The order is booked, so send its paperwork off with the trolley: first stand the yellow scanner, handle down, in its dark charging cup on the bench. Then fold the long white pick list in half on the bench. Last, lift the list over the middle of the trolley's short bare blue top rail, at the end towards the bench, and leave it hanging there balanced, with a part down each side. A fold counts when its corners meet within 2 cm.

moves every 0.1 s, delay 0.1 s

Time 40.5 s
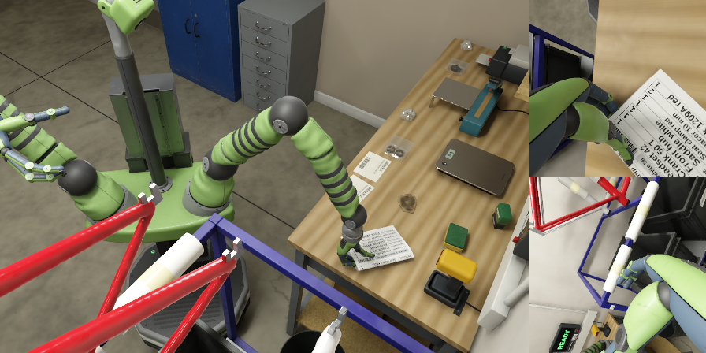C547 R396645411597517515508536407118t515472641i523610644m506610644e290674495 L588807436569572495573432508032t515483647i523435643m506437644e518674465

L496501500503499496500t500495500i500504500m500505500
L496501500503500496500t500495500i500504500m500505500
L497500500502500497500t500495500i500504500m500505500
L497500500502500497500t500495500i500504500m500505500
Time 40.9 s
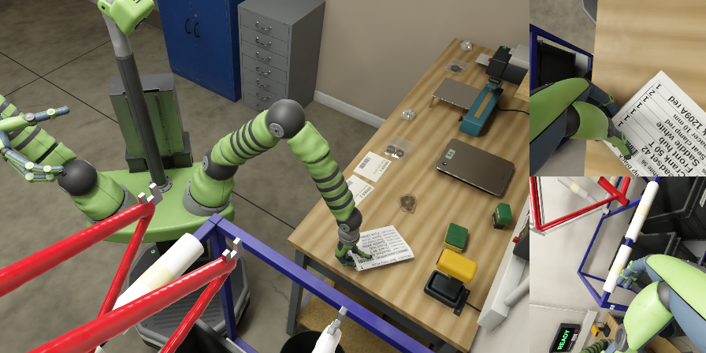C547 R396645411597517515508536407118t515472641i523610644m506610644e290674495 L587808436572569498569428506020t515477647i523440643m506443644e516674462

L496501500502499497500t500495499i500504500m500505500
L496501500502500497500t500495499i500504500m500505500
L497501500502500497500t500495499i500504500m500505500
L497500500502500496500t500495499i500504500m500505500
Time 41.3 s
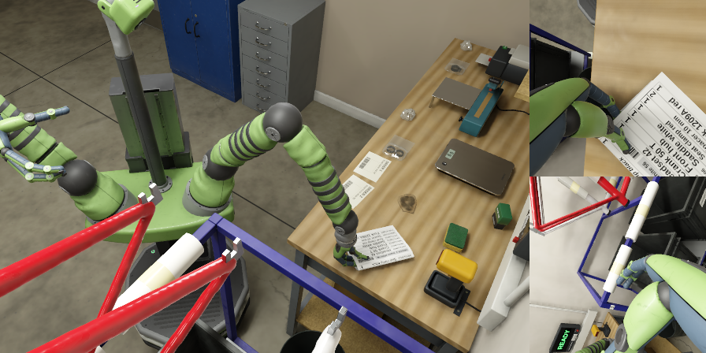C547 R396645410597517515508536407118t515472641i523610644m506610644e290674495 L586808435574567499567426505007t515469646i523445643m506449644e514675458

L497501500503500496500t499495499i500504500m500505500
L497501500503500496500t499495499i500504500m500505500
L497501500t500495499i500505500m500506499
L498500501501500498500t499500500i500505500m500507499
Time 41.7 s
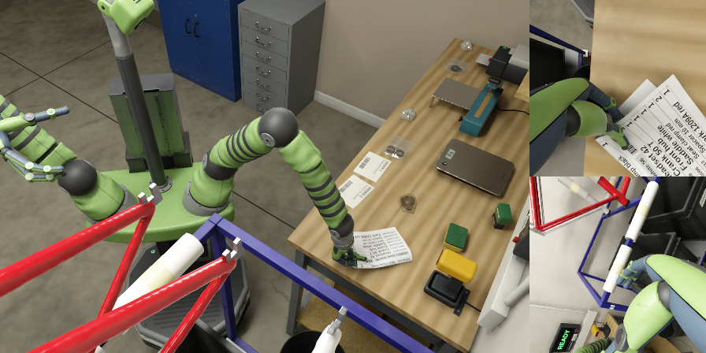C547 R396645410597517515508536407118t515472641i523610644m506610644e290674495 L586808435577563501563423502000t515465646i523449644m507453645e511675454

L499500501i500506500m499502499
Lt499500500i500506500
Lt499500500i499507499
Lt500498500i499503498m500503498
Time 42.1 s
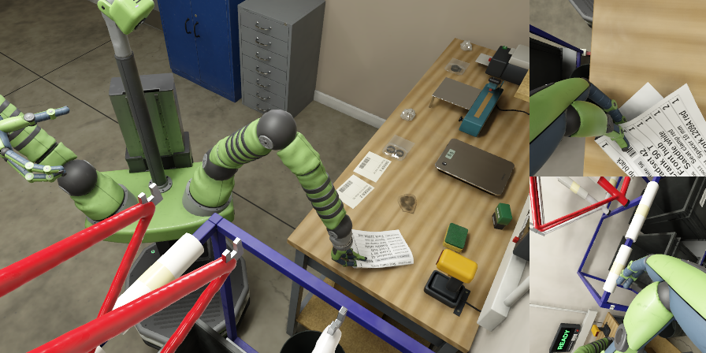C547 R396645411597517515508536407118t515472641i523610644m506610644e290674495 L585809435578562502562422502000t515467646i524454645m506454645e510675452

Lt501493500i498504497m500505498
Lt501489499i498505496m500506498
Lt501488499i498506497
hold
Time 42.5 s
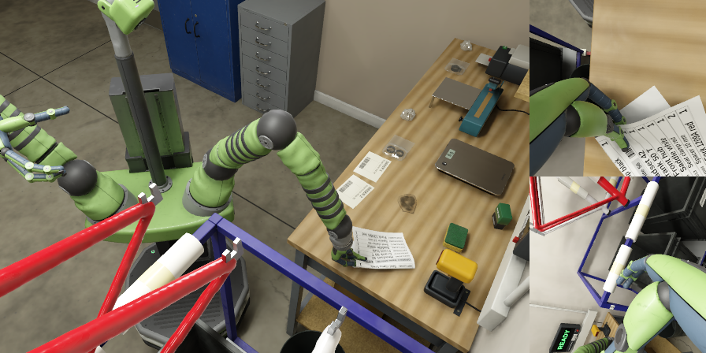C547 R396645411597517515508536407118t515472641i523610644m506610644e290674495 L585809435578562502562422502000t515467646i524454644m506456644e510675452

hold
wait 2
L498489500
L497477499
L495461497498501501500
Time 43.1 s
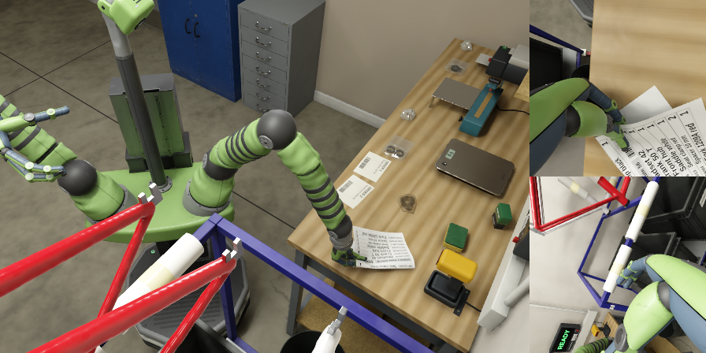C547 R396645410597517515508536407118t515472641i523610644m506610644e290674495 L585808435578562502562422502000t515466646i523454644m506456644e510675452

L494452497496502501500
L492448497491505503500
L491450498487507504500
L492454498483509506500
